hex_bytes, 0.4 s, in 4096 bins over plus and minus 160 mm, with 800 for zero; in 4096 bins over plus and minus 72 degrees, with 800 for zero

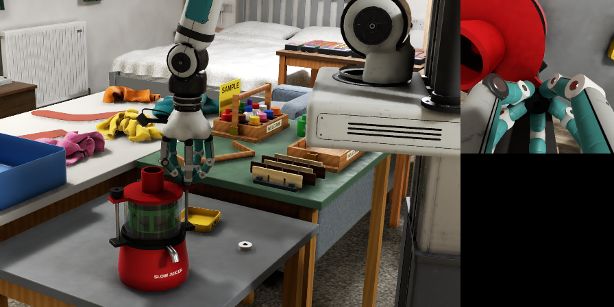R -80 495 1377, 0 100 0, 90 0 44, 21, tips 0 -18 146, 17 -6 145, 11 15 146, -11 15 146, -18 -6 145. Base. Camera 712, 1 31 95, 100 -3 0

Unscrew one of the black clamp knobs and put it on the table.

8018057FF7FD80130CF5A800800800800800800800800800800800800800800800800800800
